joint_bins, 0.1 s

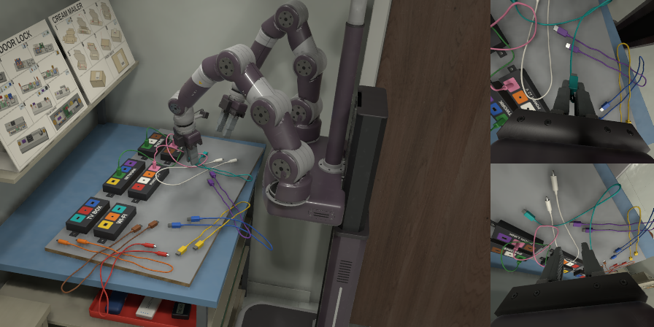R joints 17 0 18 137 57 27 -119, 342 -190 180, 27 31 -91, -76 64 -1, 36. L joints -24 31 7 101 16 45 62, 407 -12 150, -13 -15 -98, -76 64 0, 15. Torso joints 750. Base. Camera -19 1512 1074, 14 -85 -51, -98 -19 6

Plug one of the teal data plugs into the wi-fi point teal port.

128 128 121 132 119 124 149 97 131 130 127 124 123 131 115 27 128 128 128 128
